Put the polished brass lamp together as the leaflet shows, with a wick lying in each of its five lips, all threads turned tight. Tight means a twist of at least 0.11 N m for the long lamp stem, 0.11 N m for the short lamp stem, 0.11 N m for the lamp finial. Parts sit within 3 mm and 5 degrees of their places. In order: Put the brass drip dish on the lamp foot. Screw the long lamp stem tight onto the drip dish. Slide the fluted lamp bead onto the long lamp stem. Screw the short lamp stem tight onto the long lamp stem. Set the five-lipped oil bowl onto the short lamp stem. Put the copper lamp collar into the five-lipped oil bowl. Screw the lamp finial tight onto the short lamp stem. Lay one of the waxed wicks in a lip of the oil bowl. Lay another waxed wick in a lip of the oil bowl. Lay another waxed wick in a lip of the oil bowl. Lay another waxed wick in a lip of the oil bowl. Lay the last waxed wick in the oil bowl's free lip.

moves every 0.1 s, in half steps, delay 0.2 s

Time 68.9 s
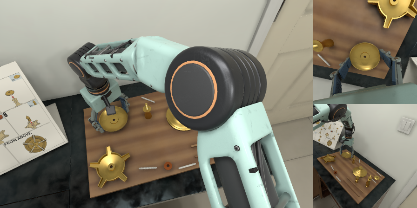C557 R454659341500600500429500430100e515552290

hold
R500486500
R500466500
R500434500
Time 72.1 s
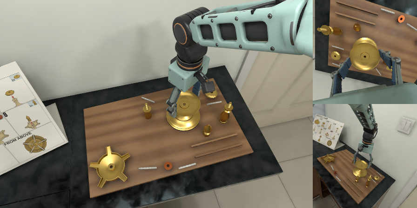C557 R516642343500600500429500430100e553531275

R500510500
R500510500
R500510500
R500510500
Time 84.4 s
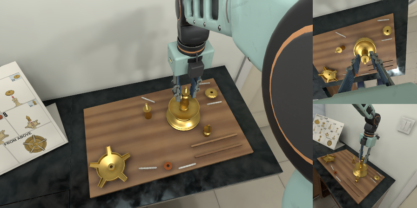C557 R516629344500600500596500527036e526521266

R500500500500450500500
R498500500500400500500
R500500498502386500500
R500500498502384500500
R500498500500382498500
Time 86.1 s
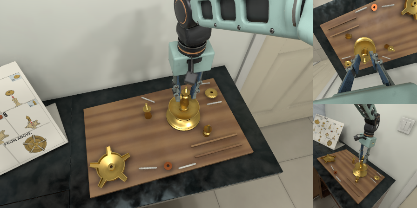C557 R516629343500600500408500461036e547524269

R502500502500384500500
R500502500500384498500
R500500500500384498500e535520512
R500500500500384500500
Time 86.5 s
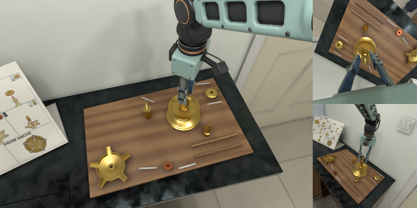C557 R516629343500600500473500404036e554527271

R502500500500386500500
R498502500500384500500
R498502500500392500475
R500500502500436500500
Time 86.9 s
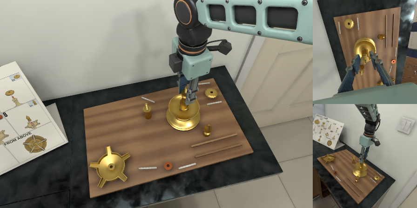C557 R516629343500600500567500425036e562532274

R500500500500478500500
hold
R500500500500500500500
hold
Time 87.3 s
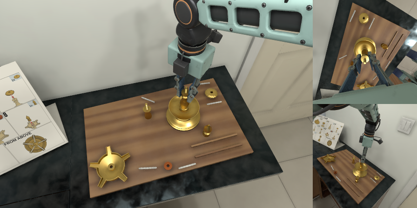C557 R516629344500600500580500440024e564534274

hold
hold
R500502498500550500500e492492497
R500502498500600500500
R500502498500616500500
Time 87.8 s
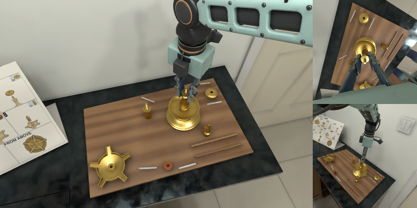C557 R516629344500600500577500436024e563533274

R500502498500616500500
R500502498500616500500
R500502500500616500500e471484490
R500502500498618500500
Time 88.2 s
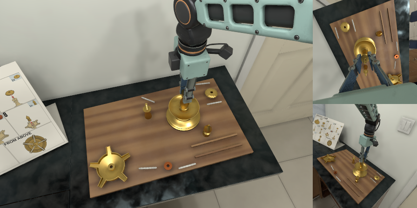C557 R516629343500600500500500400024e556527271

R500502500498616502500
R498502500500614500500
R498502500500616500500
R498502500498616502500
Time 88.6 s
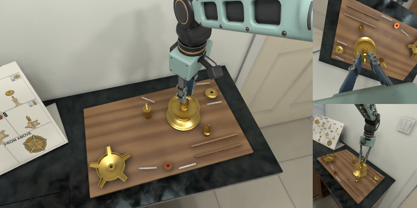C557 R516629343500600500421500438024e548524269

R498502500500616502500e476494495
R498502500500616502500
R500502500500614502500
R498502502500618502500
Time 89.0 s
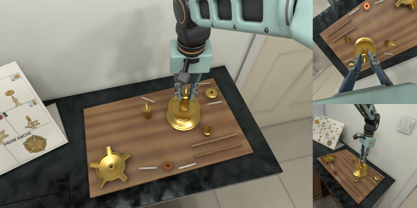C557 R516629343501600500405501532024e542522268

R500502502500618502500
R500502502502616502500
R500502502502614500500e479496493
R500502502500616500500
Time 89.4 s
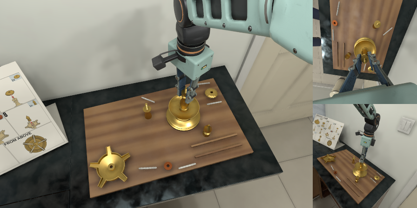C557 R516629343500600499466501594024e535521267

R500502502502616500500
R500502502502616500500
R500502502500618500500
R500502500500616500500
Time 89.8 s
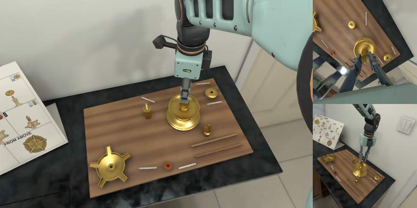C557 R516629343500600500553500585024e530521266

R500502500500608500512
R500502500500566500500
R500500500500522500500
hold
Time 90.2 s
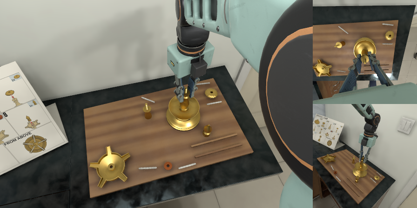C557 R516630343500600500596500528034e524521265

hold
hold
R500500500500450500500
R500500500500400500500
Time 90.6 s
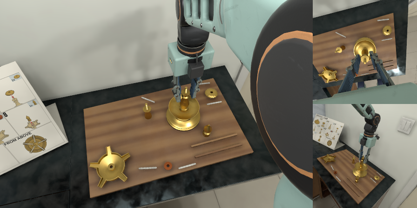C557 R516630343500600500595500532036e524521265

R500500500500384500500
R500500500500382500500
R500500500502384498500
R500500500502382500500
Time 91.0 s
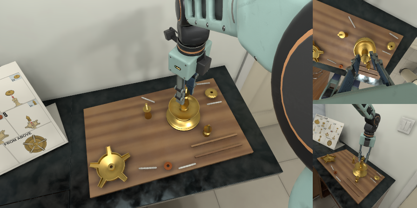C557 R516630343500600500547500588036e529521266

R500500498500384500500e533502506
R502500500500386498500
R500500500500384498500
R498500498500382500500
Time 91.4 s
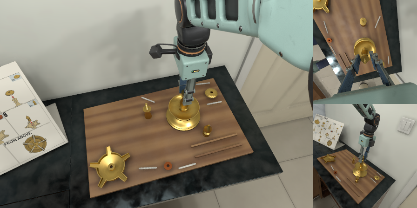C557 R516629343500600500451500587036e535521267

R500500500500382500500
R502500500500382500500
R502500500500384498500e535510510
R502500500500384498500
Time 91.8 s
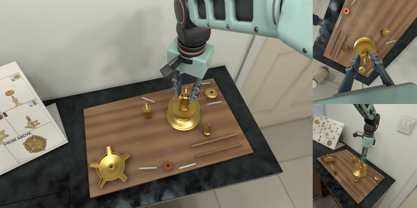C557 R516629343500600500401500514036e541522268

R502502500500384500500
R500500500500384500500
R500500500500384500500
R500500500500382498500
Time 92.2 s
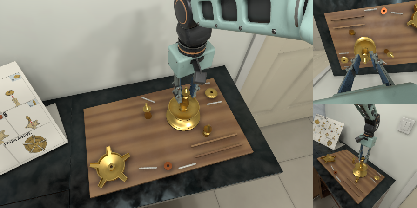C557 R516630343500600500419500442036e548524269

R500502500500386498500e535518512
R500502500500384500500
R502500502500384500500
R500500500500382500500
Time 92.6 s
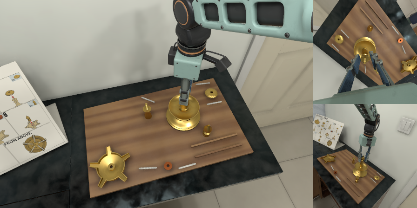C557 R516630343500600500495500400036e556528272

R498500500500382498500
R500500500500392500475
R500500500500434500500e523518509
R500502500500478500500
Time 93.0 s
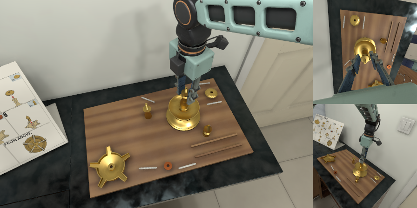C557 R516629343500600500574500432034e562532274

hold
hold
hold
hold
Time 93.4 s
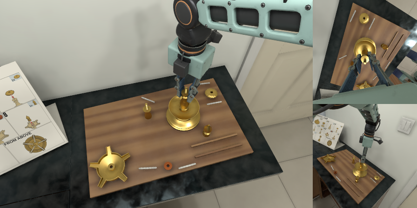C557 R516629344500600500580500440024e563533274

hold
R500502498500550500500
R500502498500600500500
R500502498500616500500
R498502498500618500500
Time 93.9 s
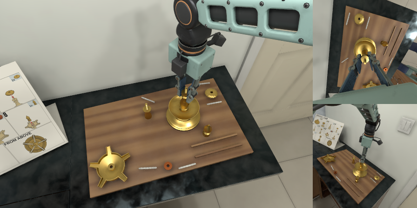C557 R516630343500600500543500410024e560531273

R498502498500616500500e471484490
R498502500500616500500
R498502500500616502500
R498502500500616502500
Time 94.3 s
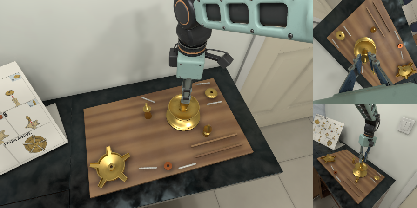C557 R516630343500600500466500406024e553527271

R498502500498616502500
R498502502498618502500
R498502502500616502500
R498502502500616502500e476492495
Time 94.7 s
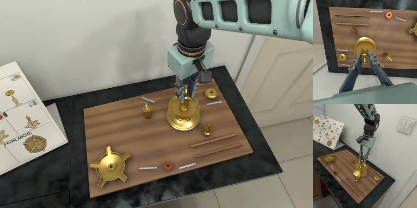C557 R516630343501600500406501467024e545523269

R498502502500616502500
R500502502500616502500
R500502502502618502500
R500502502502618502500
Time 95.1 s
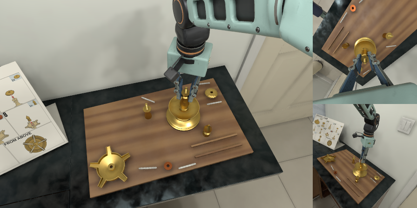C557 R516630343501600499422501562024e539522268

R500502502502616502500
R500502502502618502500e481496494
R502502502502618500500
R502502502502616500500
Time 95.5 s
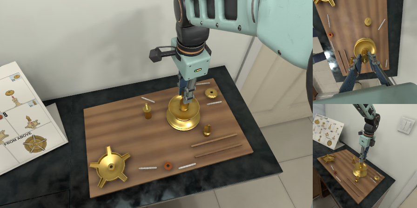C557 R515630343500600499488501599024e533521267

R502502502502616500500
R502502500500614500500
R502502500500618500500
R502502500500610500512
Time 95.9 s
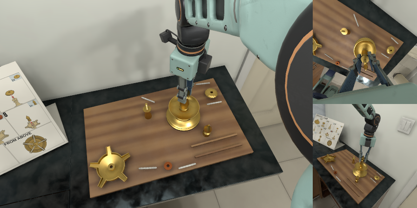C557 R516630343500600500569500572024e527521266

R500502500500566500500
R500502500500522500500
hold
hold
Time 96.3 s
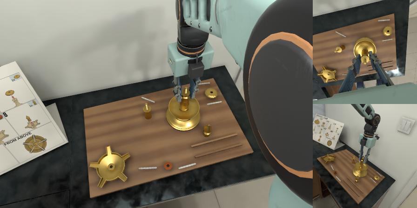C557 R516630344500600500596500527036e523521265

hold
R500498500500450500500
R500498500500400500500
R500500500500384498500
R498500500500384498500
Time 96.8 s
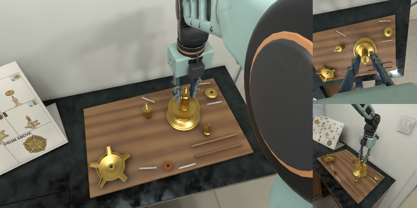C557 R516630343500600500586500551036e525521266

R500500498500382500500
R502500498500382500500
R500500500500386500500e532502504
R498500500500384500500
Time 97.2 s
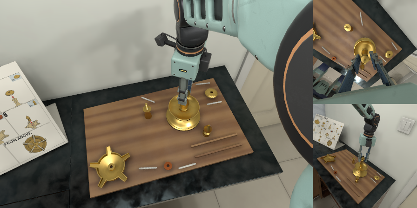C557 R516630343501600500503500600036e531521266

R502500500500382500500
R500500498500382500500
R500500500500386500500
R500500500500384500500
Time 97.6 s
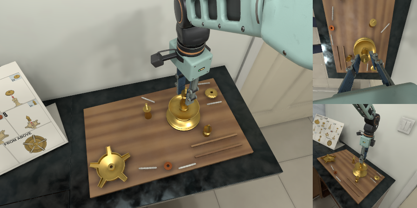C557 R516630343500600500432500573036e537521267

R502500500500382500500e533508508
R502500500500384498500
R502502500500384498500
R500500500500384500500
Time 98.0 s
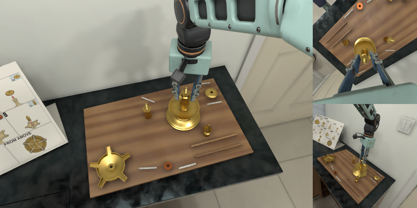C557 R516630343500600500400500492036e543523268

R500500500500384500500e537514509
R500500500500382500500
R500500500500386500500
R500500502500386500500
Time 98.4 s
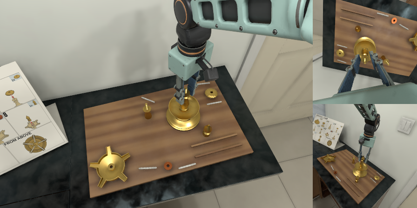C557 R516630343500600500453500412036e551526270

R502502500500384498500
R500502500500382498500e535520512
R498500500500382500500
R500500500500394500475
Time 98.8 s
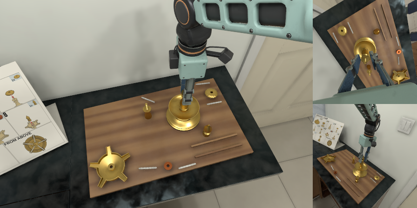C557 R516630343501600500529500404036e558529273

R500500500500434500500
R500500500500478500500
hold
hold
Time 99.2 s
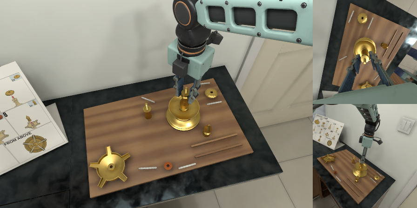C557 R516630343500600500580500440025e562532274

hold
hold
hold
R500502500500550500500
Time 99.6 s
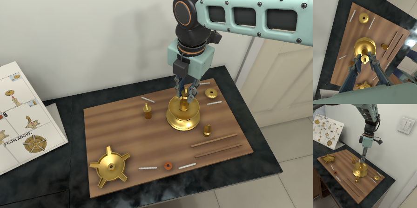C557 R516630343500600500580500440024e562532274

R500502500500600500500
R500502500500614500500e473480489
R500502500500614500500
R500502500500618500500
